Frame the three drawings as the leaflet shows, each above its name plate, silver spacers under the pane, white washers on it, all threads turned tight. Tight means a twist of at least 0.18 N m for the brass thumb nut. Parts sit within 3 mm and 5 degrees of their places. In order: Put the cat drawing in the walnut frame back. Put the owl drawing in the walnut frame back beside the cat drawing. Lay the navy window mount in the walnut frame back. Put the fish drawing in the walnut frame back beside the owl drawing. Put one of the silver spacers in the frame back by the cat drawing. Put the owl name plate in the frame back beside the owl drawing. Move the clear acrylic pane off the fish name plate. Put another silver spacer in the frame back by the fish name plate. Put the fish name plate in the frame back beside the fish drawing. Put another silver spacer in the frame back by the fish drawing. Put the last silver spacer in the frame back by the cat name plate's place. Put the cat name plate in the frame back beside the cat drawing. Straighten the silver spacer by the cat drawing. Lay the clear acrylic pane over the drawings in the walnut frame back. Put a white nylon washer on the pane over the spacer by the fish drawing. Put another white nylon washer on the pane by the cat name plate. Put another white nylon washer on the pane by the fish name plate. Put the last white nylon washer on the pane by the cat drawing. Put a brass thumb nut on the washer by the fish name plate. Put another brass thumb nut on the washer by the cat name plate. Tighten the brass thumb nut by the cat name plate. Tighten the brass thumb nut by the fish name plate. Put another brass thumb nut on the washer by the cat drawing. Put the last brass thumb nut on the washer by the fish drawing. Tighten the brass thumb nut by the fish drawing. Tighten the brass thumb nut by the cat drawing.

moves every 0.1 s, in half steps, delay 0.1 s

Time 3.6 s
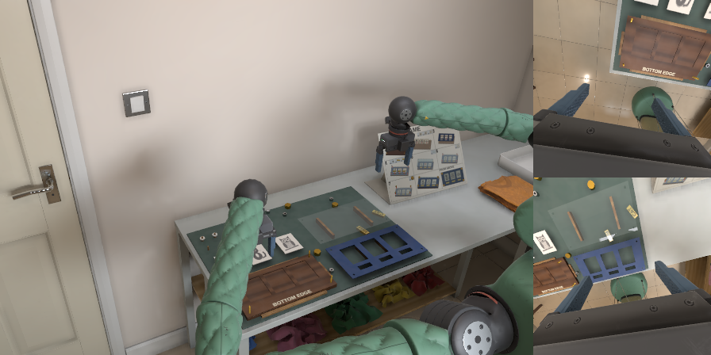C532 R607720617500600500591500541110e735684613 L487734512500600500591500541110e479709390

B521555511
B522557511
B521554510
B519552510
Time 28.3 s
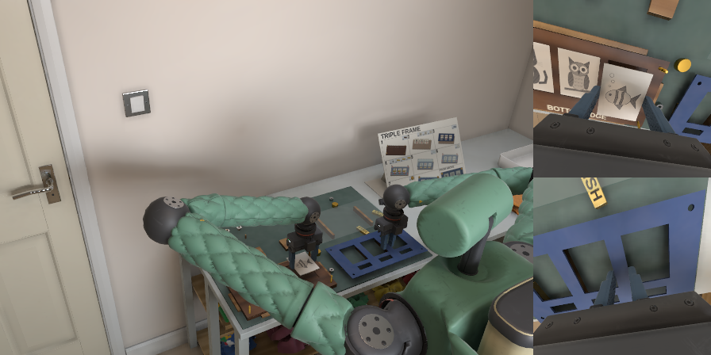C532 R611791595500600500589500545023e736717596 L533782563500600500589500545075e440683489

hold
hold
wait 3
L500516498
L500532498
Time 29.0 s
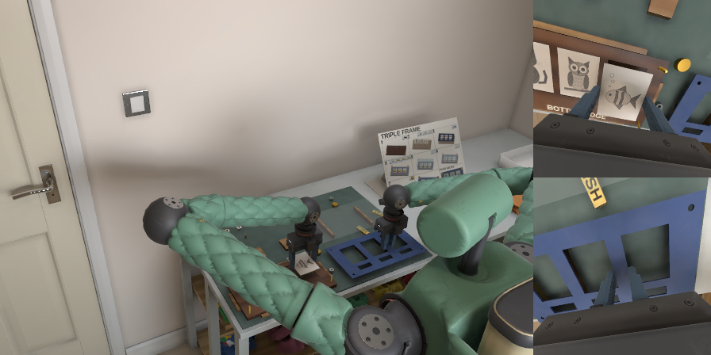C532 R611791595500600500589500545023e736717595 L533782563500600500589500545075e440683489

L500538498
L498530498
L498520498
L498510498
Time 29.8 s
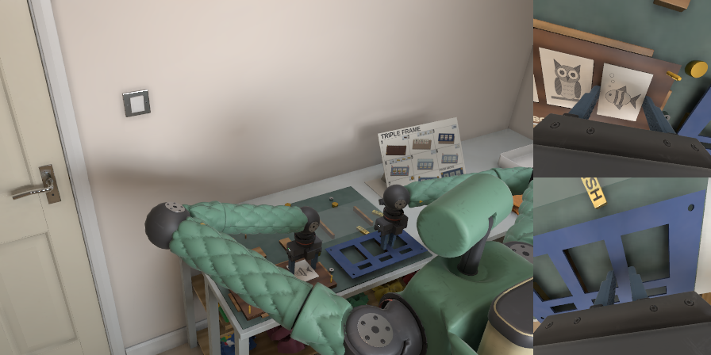C532 R611791595500600500589500545023e736717595 L533792563500600500589500545075e440688492

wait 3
L498498498502500500509
hold
L500498498500500500500
hold
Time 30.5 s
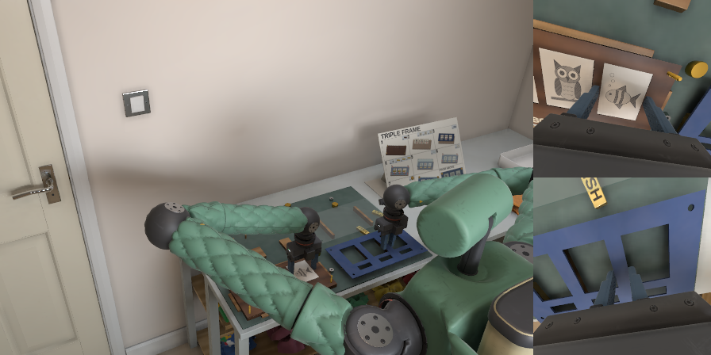C532 R611791595500600500589500545023e736717595 L533792563500600500589500545083e440688491

hold
hold
L499484496e502492500
L499462496e504480497
R500482498 L497440504500500500460e503472492
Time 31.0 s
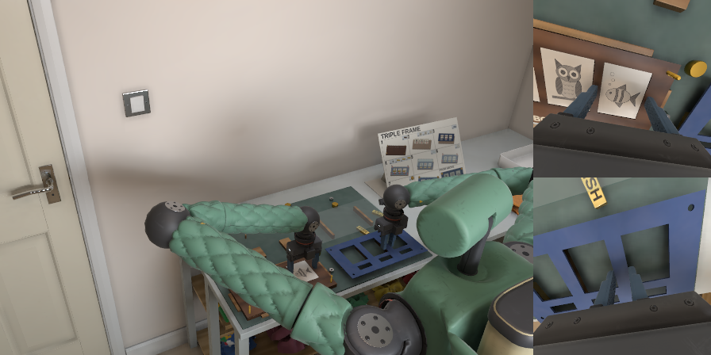C532 R611791595500600500589500545023e736717595 L533790563500600500589500545084e440688491

R498458498 L494426517500498500460e507470495
R481444489 L486440543500492500460
R449448473 L476466573500486500460
R420464461e408480552 L467492594500484500479e521512541
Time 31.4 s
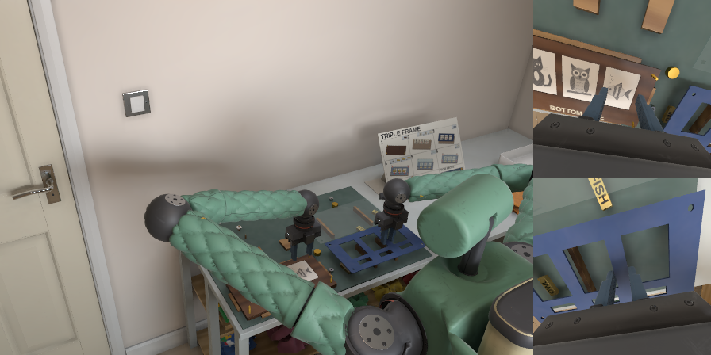C532 R609783594499600501589500545023e736715596 L531778569500600500588500548044e441681489

R401484454e387484559 L464502602500482500500e524514548
R394498449e375494558 L464502602502482500500e529514552
R394500445e370504551 L466502600502482500500
R396500446e373504543 L469500599502484500500
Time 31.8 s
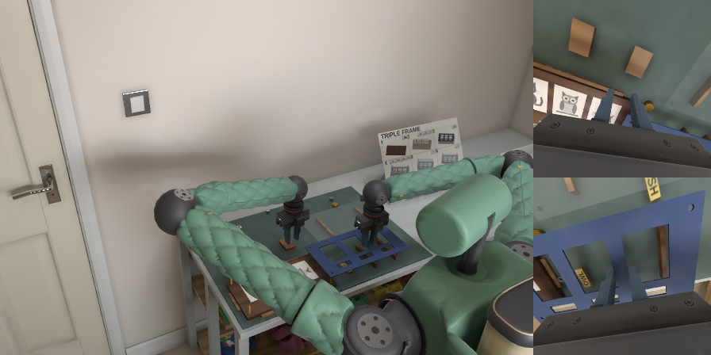C532 R589781585500600500589500545023e715712607 L523778590500600499581500559029e446682497

R392500445e365506540 L468500601502482500500e533530557
R394500447e366508532 L466502600502482500500e536526559
R392498447e365506526 L466500602502482502500e542522564
R394506445e366512518 L466508600502484502500e546534565
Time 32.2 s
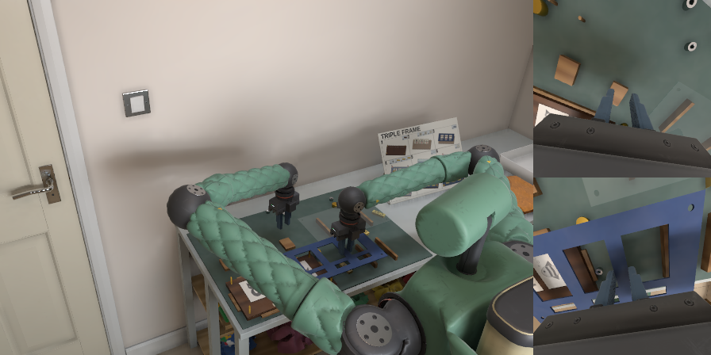C532 R567781574500600501589500545023e688711615 L517779612500600500573500569029e452685507

R396500448e371510511 L466502600502484500500e546538563
R396498448e372510503 L466500600502482500500e550538563
R396500448e373512497 L467502598502482500500e556540566
R402500450e382512492 L469502593502484500500e560542567
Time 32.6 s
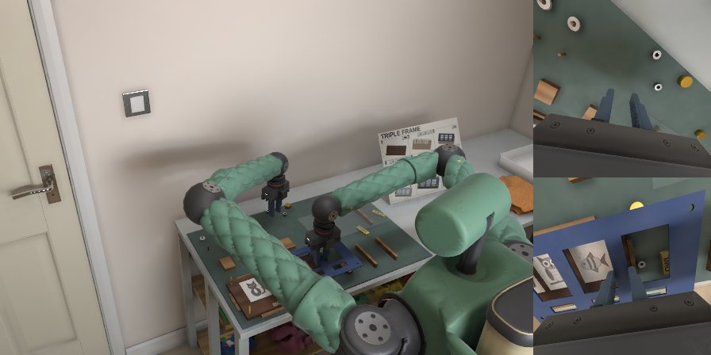C532 R545782564500600500589500545023e660712617 L509780633500600499564500577029e460690519

R409500455e393514488 L475502583502486502500
R426498464e419514489 L479500568502488502500
R447498473e441514490 L485498548502492502500
R468496482e465512493 L492498529502494500500
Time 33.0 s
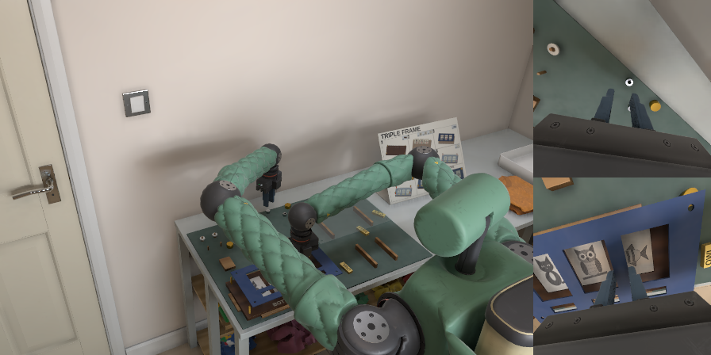C532 R527782555500600500589500545023e638713615 L504781650500600499556501583029e471695529

R487500490e482512496 L498500512502498500500
Re498508500
hold
hold
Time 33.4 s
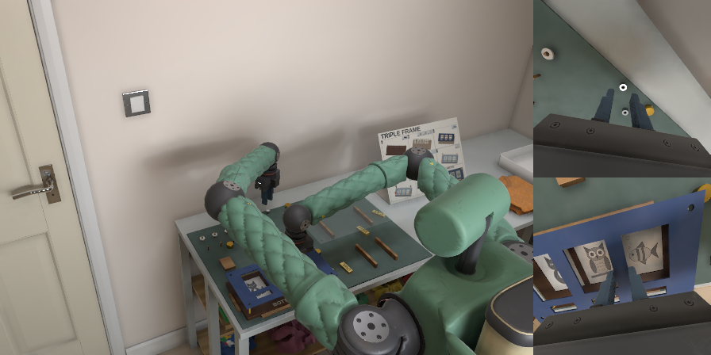C532 R524782554500600500589500545023e633713614 L503781653500600500555500584029e473697532

hold
hold
hold
hold
hold
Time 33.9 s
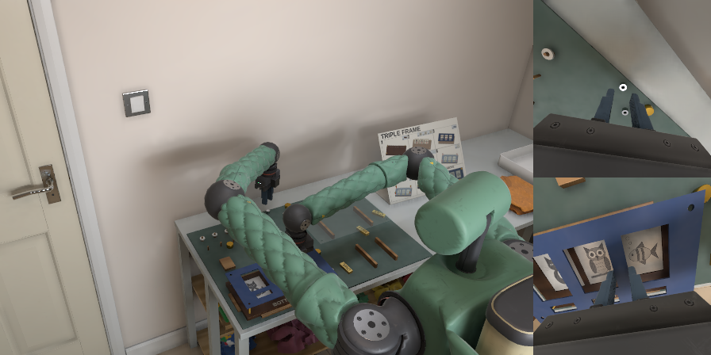C532 R524783554500600500589500545023e633713614 L503781652500600500555500584029e473696532

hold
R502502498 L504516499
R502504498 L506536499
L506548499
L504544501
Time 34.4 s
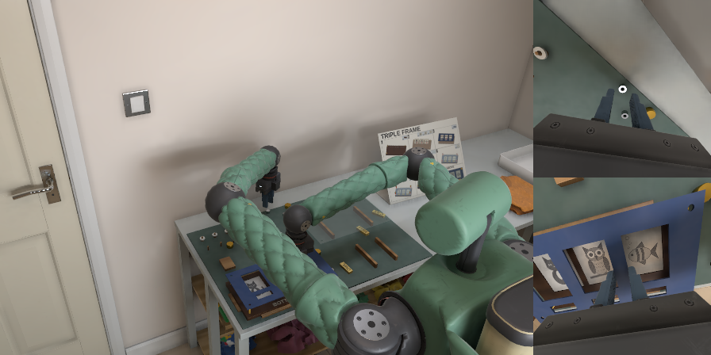C532 R525784554500600500589500545023e633714614 L504787653500600500555500584029e473699532

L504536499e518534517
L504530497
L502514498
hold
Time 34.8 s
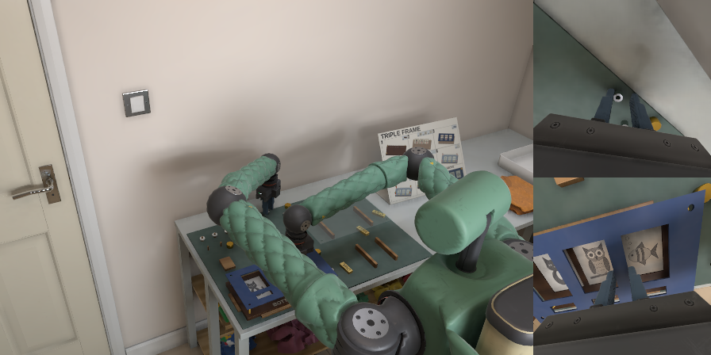C532 R525784554500600500589500545023e633713614 L504794653500600500555500584029e474703533

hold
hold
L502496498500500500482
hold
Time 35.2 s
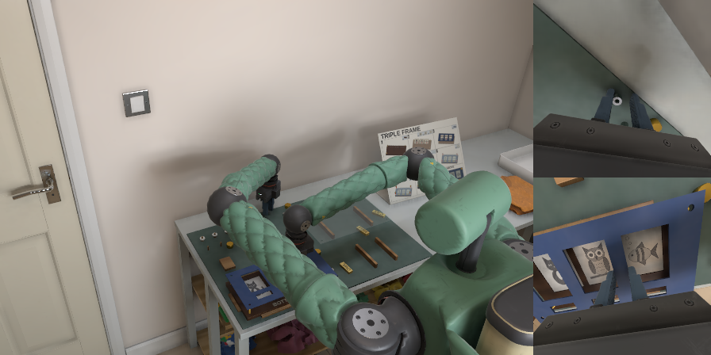C532 R525784554500600500589500545023e633713614 L504795653500600500555500584029e474703534

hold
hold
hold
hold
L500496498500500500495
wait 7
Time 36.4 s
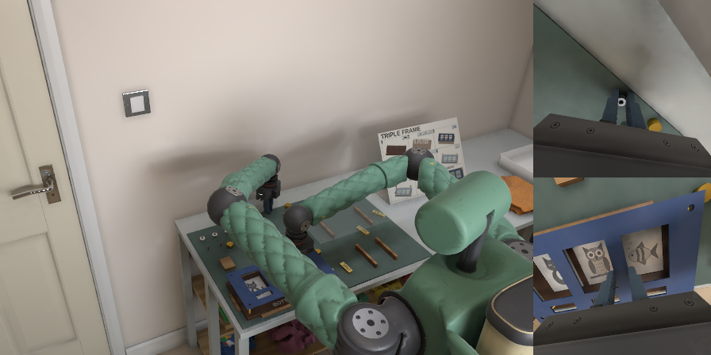C532 R525784554500600500589500545023e633713614 L504795653500600500555500584014e474704534

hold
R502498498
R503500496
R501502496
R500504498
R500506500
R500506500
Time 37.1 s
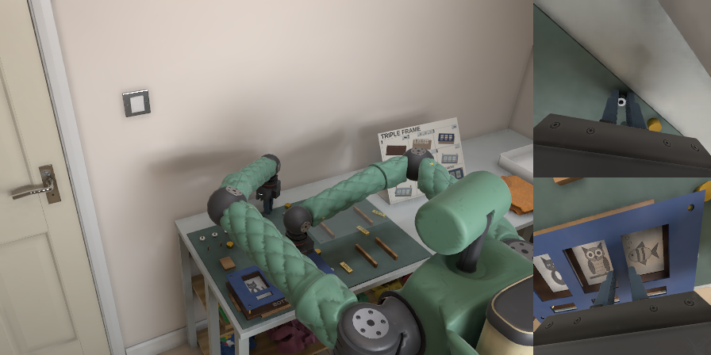C532 R525785554500600500589500545023e633714614 L504795653500600500555500584014e474704534

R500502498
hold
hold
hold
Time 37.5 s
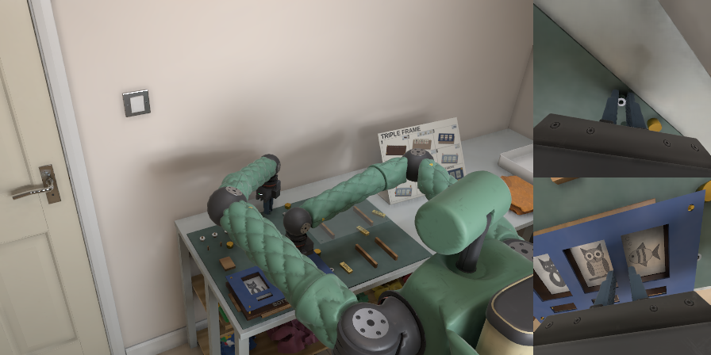C532 R525786554500600500589500545023e633715614 L504795653500600500555500584014e474704534

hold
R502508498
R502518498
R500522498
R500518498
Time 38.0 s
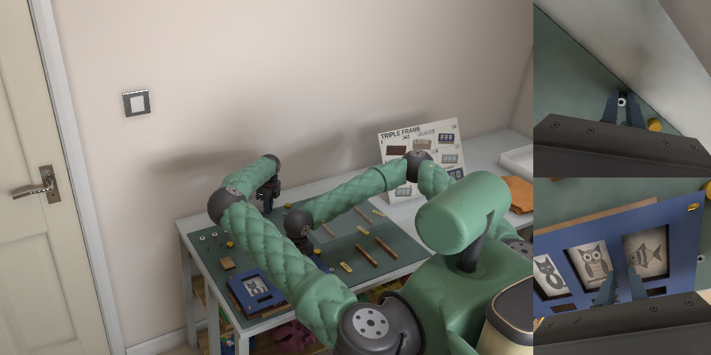C532 R525788554500600500589500545023e633716614 L504795653500600500555500584014e474704534

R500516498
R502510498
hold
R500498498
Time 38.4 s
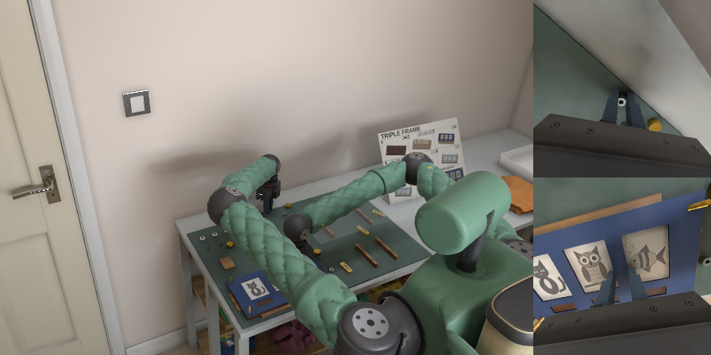C532 R525792554500600500589500545023e633718614 L504795653500600500555500584014e474704534

hold
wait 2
R502498498500500500511 L503472496
L501444496
L499420492
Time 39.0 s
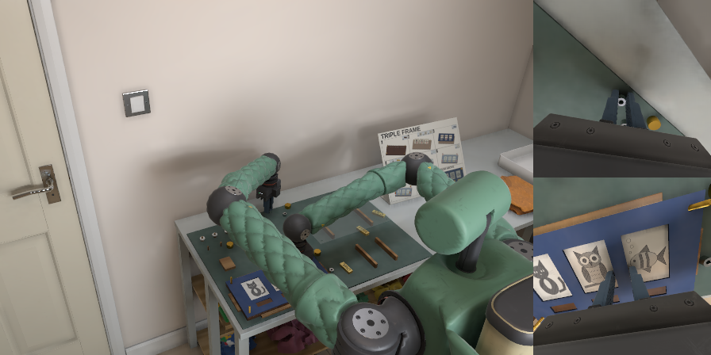C532 R525792554500600500589500545034e633718614 L504791653500600500555500584014e474703533

R500494498 L496418481e495470489
R500474498 L485434449500502500500e470466470
R502450500500500500497 L475462418500506500500e445472446
R514432504 L467484399500508500500
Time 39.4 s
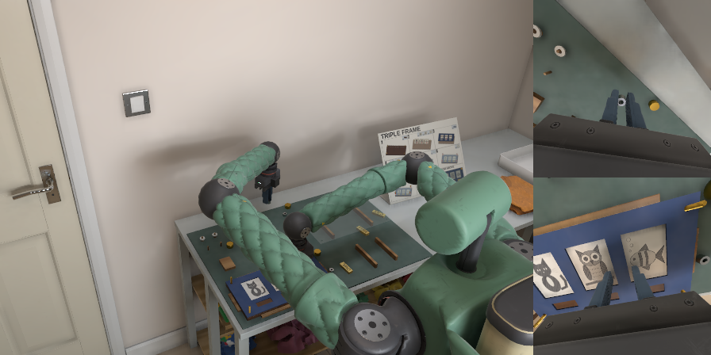C532 R525789554500600500589500545034e633718614 L502778646500600500556500583014e469693528

R529432508498498498500 L466494392500508500500
R560454520 L467502389498508500500
R587486530500498500500 L466502391498508500500e439498427
R602502536500496500500 L468502391498508500500e443498426
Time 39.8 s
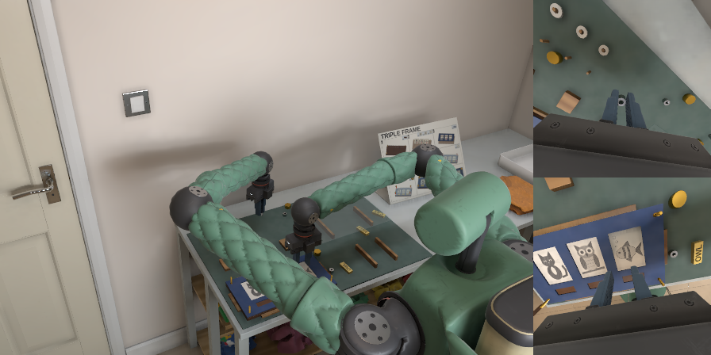C532 R533778557500600500589500546031e641711615 L495777624500600501561499580014e453688511

R606506537 L468500391498508500500e446498422
R604508536500496500500 L467500389498508500500e448504420
R602508536 L465500386498508500500e451504417
R594508533500498500500 L465500388500508500500e453506413
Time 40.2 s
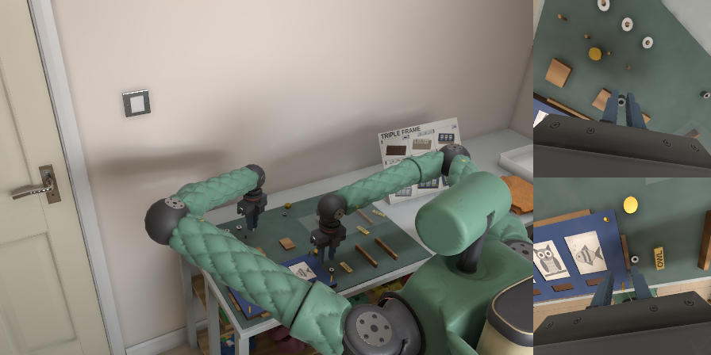C532 R554780565500600500587500548031e664712617 L488777601500600500565500576014e441685492

R577506525500498498500 L468500393500508500500e459508416
R560504520500498498500 L466502391498508500500e461512414
R541502514 L466500392498508500500e464512410
R523500507 L464500390498508500500e466514405
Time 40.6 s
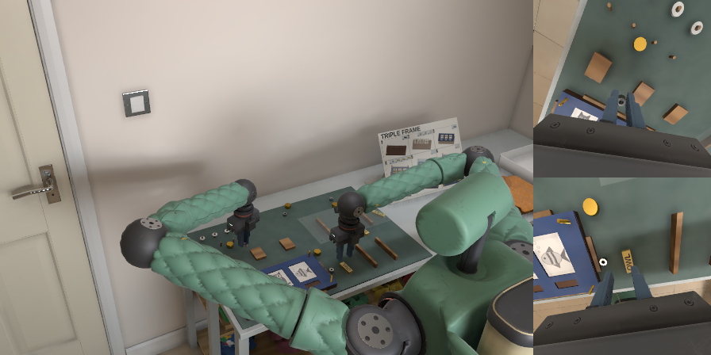C532 R569781570500600500587500550031e684713616 L481778579500600501569500572014e431685471

L466500391498508500500e471516403
L469498399500506500500e476518408
R500498500 L475498414500506500500e482518423
L483500435
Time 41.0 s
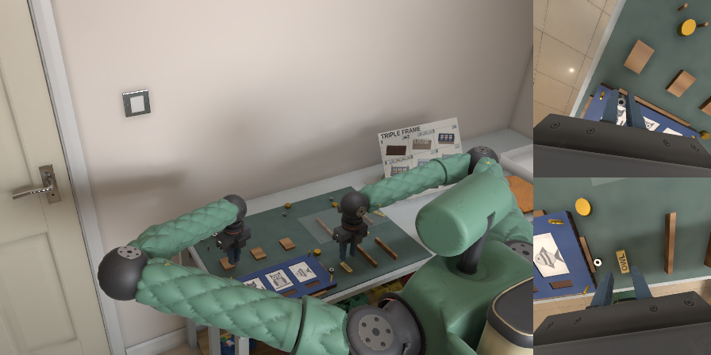C532 R571781570500600500587500550031e688713615 L474778558500600501573499568014e425688449

L490498456498504500500
L495498479
L499496492
hold
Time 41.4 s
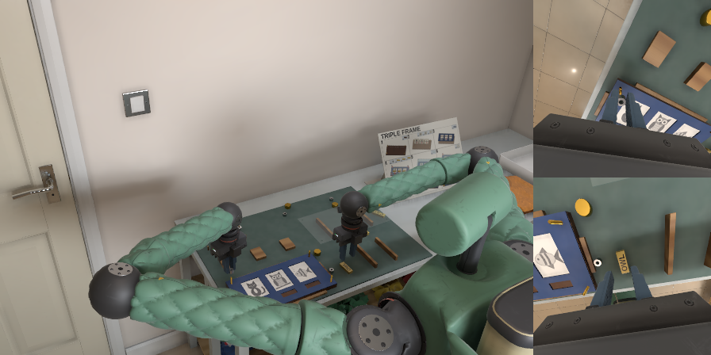C532 R571781570500600500587500549031e688713615 L472778550500600500575500567014e423690438

hold
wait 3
R504498501 L504498501
hold
L504496501
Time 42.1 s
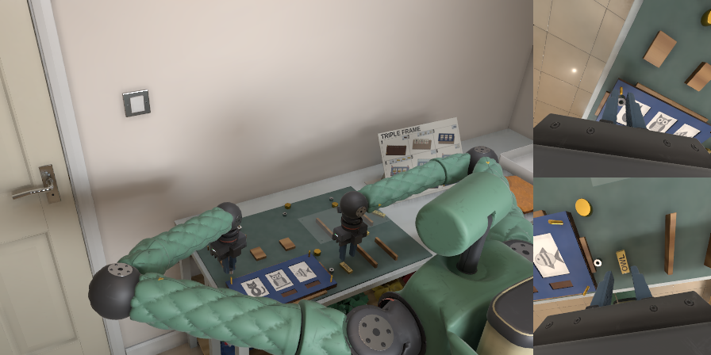C532 R571781570500600500587500550031e688713615 L472778550500600500575500567014e423690438

hold
R502498498
hold
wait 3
R504516501500498500500 L507504495
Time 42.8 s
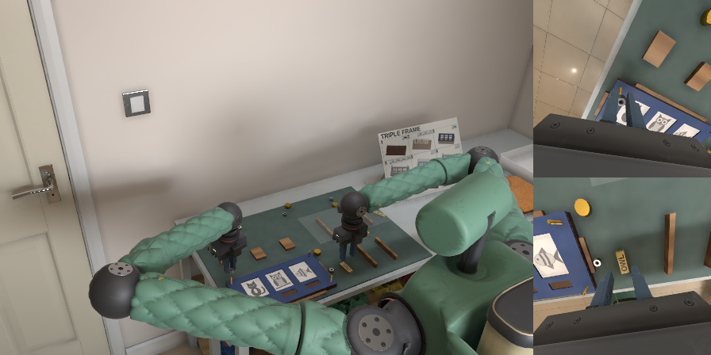C532 R571782571500600500587500550031e688713615 L472778550500600500575500567014e423690438

R504536501500496500500 L512512489
R504546499 L512516487
R504544499e498522502 L512512489
R502536498500498502500 L509510493e500502512
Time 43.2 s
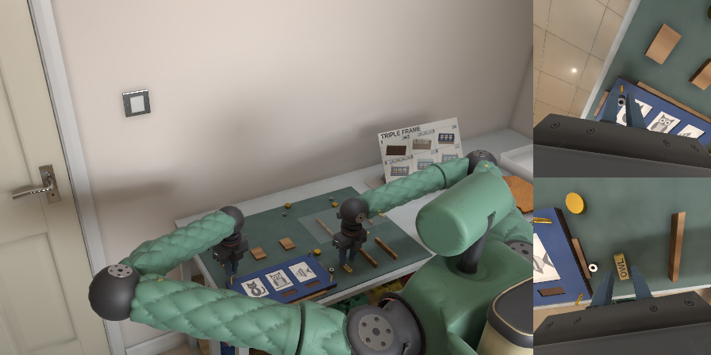C532 R571789571501600500586500551031e688717615 L473781548500600500575500567014e422691438

R502528498 L504508497
R502514498 L502508498
L502510498
hold
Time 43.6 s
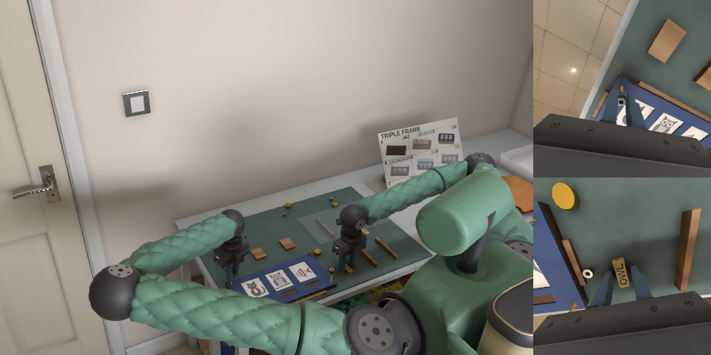C532 R572794571500600500586500552031e688719615 L474784548500600500575500567014e422691438

hold
R502498500500500500482
hold
hold
hold
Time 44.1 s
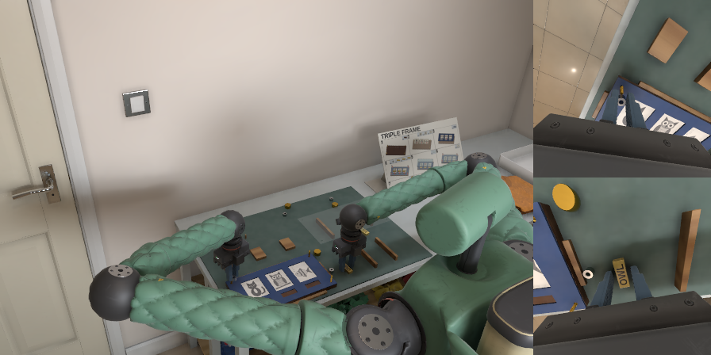C532 R571794571500600500586500552031e688719615 L474784548500600500575500567014e422692438

hold
hold
R502498498500500500494
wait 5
L502510498
L502522498
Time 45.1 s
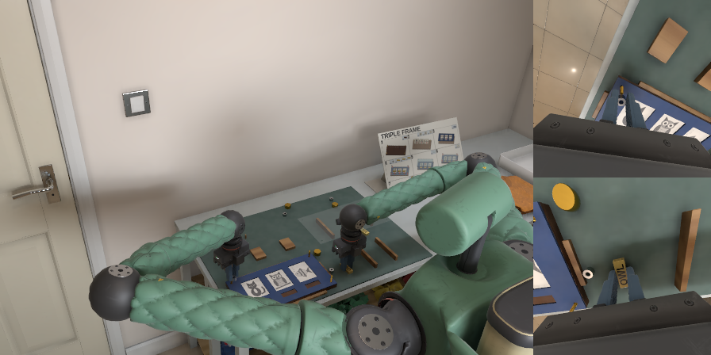C532 R571794571500600500586500552017e687719615 L474784548500600500575500567014e422692438

L502526500
L502520500
L502510498
L502502498500500502511
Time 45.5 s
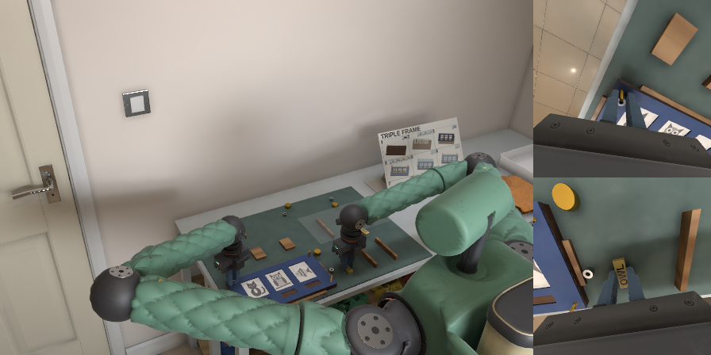C532 R571794571500600499586500552017e687719615 L474790548500600500575500567014e422694439

hold
hold
hold
R502492498 L502492498
R502470500 L502472498
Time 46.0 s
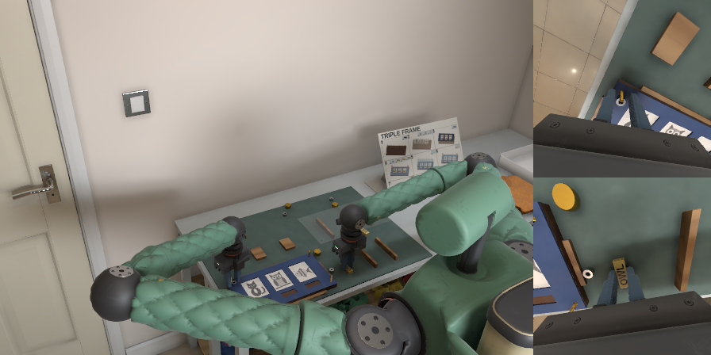C532 R571794571500600499586500552017e687719615 L474790548500600500575500567025e422694440

R500444498 L504450503500502500511e502482500
R495424493500502500500 L512434518500510500500e506472517
R484422486500510500500 L523432537500522500500e512468546
R457444472500540500500 L538454564500538500500e517474581
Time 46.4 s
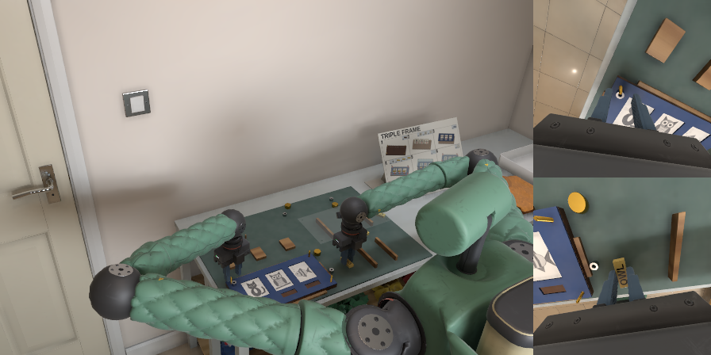C532 R571785570500600500586500551017e688714615 L475782549500600500576500565036e423691439

R431478456500570500500 L549478587500552500500e523482610
R413500444500584500500 L554496596500558500500e528490621
R406506437500590500500 L555494600500560500500
R406508435502590500500 L556494594500560500500
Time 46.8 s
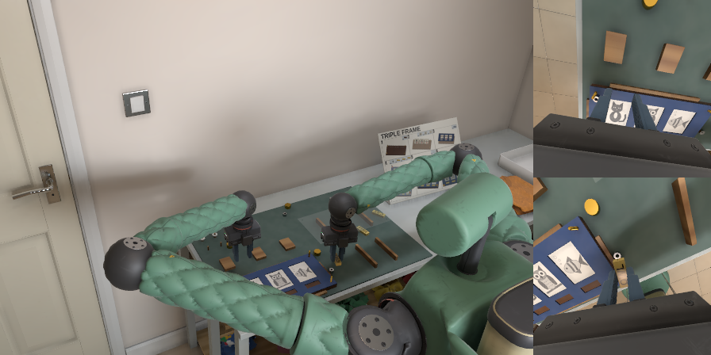C532 R558779562501600500599499512017e670711617 L483776565500600500593500536036e427686458

R404510433502592502500 L558492595502560500500e541504615
R406510433500592502500e375516487 L556492594502560500500
R410510437500590502500 L556492596502558502500
R417508442500582502500 L557492599502560502500
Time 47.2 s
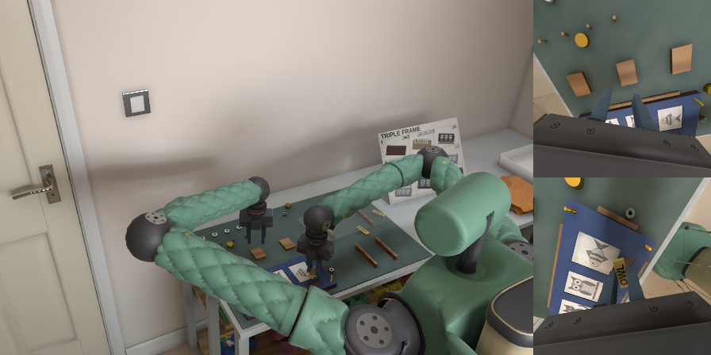C532 R538781549501600500586499450017e643713616 L494776585500600500600500494036e435685479

R432508452500566502500 L554498594500558500500
R450502465500550502500 L556494596500558500500
R465500475500534500500 L556494596500560500500e562526597
R483500488500518500500 L556494596502560500500e566524594
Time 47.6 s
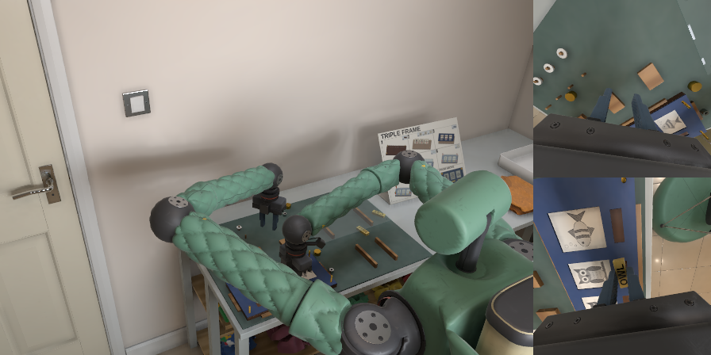C532 R523783539500600500552499415017e624716612 L505775606500600499588500453036e445688499

L554494594502558500500e567526588
L551494588502554500500e565532583
L542494574502546500500e559528571
L531496555502534500500
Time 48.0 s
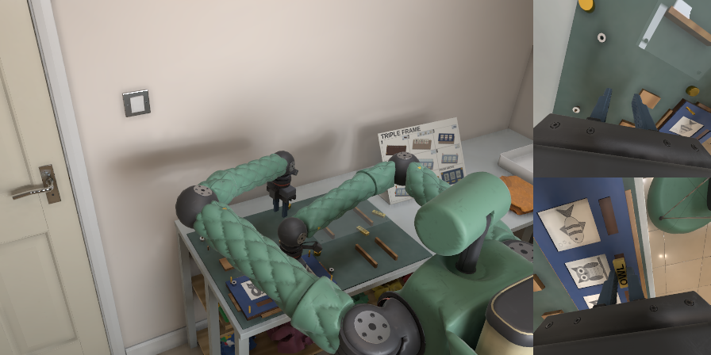C532 R520783537500600500545499411017e621717611 L516774625500600500562500421036e458691516

L521494537502524500500
L512496518
L505496505500504502500
hold
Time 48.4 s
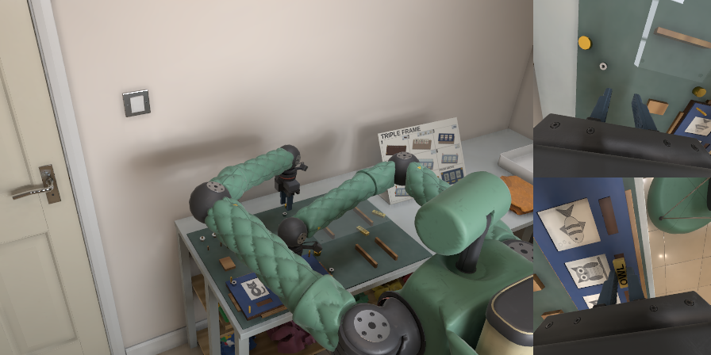C532 R520783537501600500545499411017e621717611 L521774634500600500546500411036e464693523

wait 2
L502498498
hold
L500500498
L500498498
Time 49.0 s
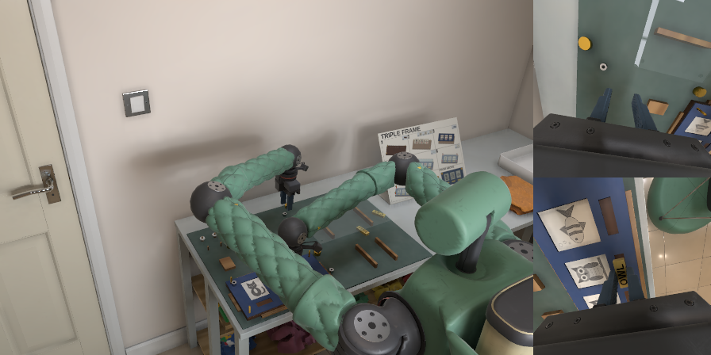C532 R520783537501600500545499411017e621717611 L521774634499600500546500411036e464693524

hold
hold
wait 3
R500508498490500501500
R500518498480500499500
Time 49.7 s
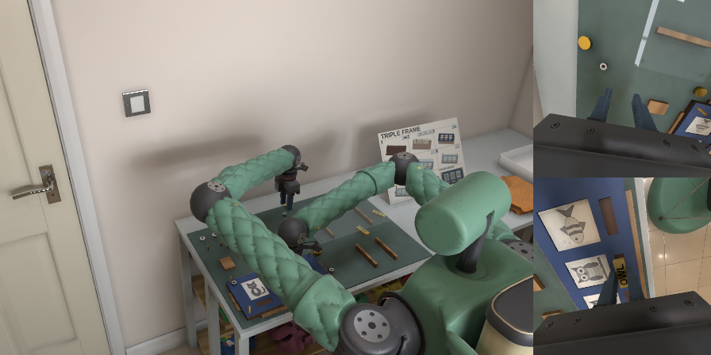C532 R520783537501600500545499411017e621717611 L521774634499600500546500411036e464693524

R500522498476498499500
R500518500480498499500
R502516498
R502512498496500499500
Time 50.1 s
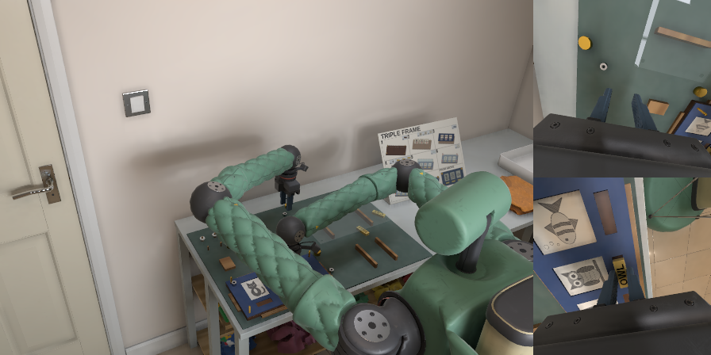C532 R520788537501599485546486412017e625725612 L521774634499600500546500411036e464693524

R502504500
R501500504
R502498502508500501500
R502500500514500502500e490486499
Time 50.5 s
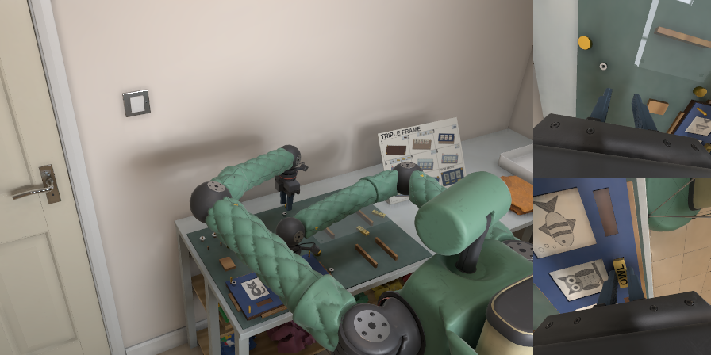C532 R520790538502599483546484413017e626727612 L521774634499600500546500411036e464693523

R502500498518500502500
R502500498516502502500
R501500496516500502500
R500500498514500502500
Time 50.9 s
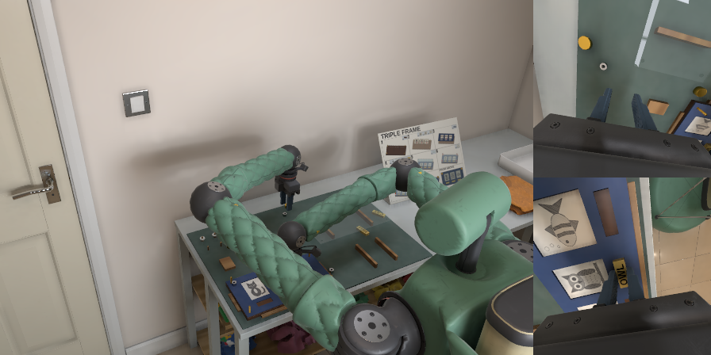C532 R520790538500600494546494411017e623723611 L521774634499600500546500411036e464693524

hold
R503498496
R503498496
hold
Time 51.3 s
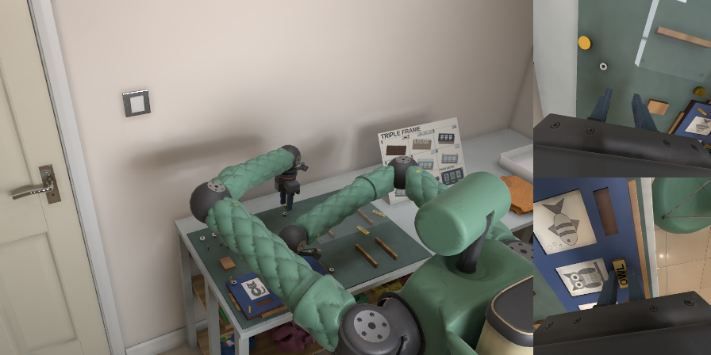C532 R520791538500600500546500411017e621721611 L521774634499600500546500411036e464693524

hold
R502498498500500500510
hold
hold
hold
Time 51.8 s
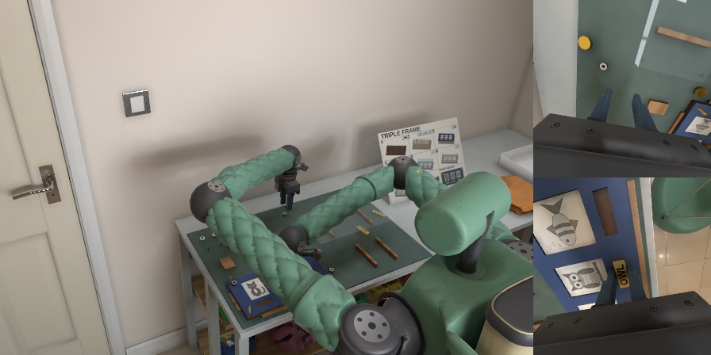C532 R520791537500600500546500411027e621721611 L521774634499600500546500411036e464693524

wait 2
R502482500
R502456500
R511436510502500500509
R525432526
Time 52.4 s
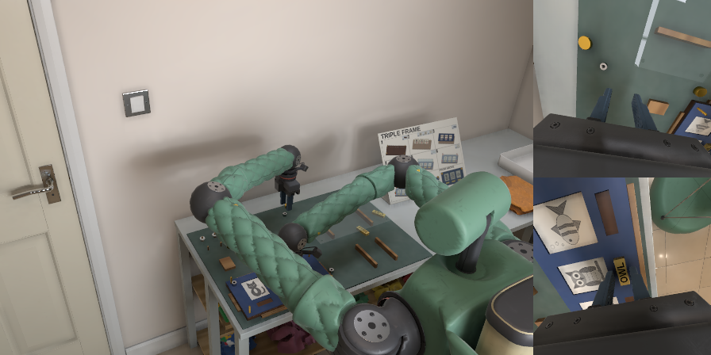C532 R520787538500600500546500411027e621719611 L521774634499600500546500411036e464693524

R546448551e566472517
R563474573e596488523
R575494585e614502523
R578502591e617508518
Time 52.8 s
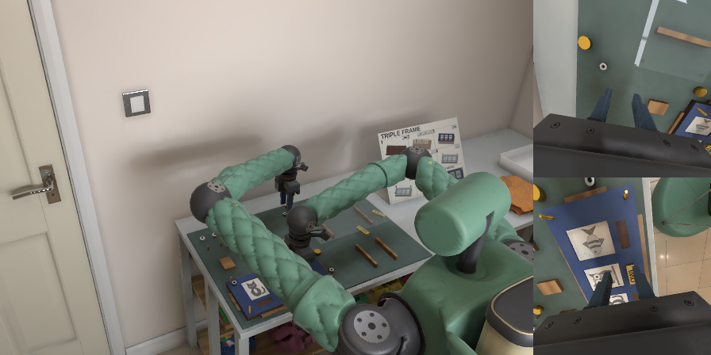C532 R528777547500600500546501411036e634712614 L521774634499600500546500411036e464693524

R577504589e617510514
R575500587
R575498587
R577506585
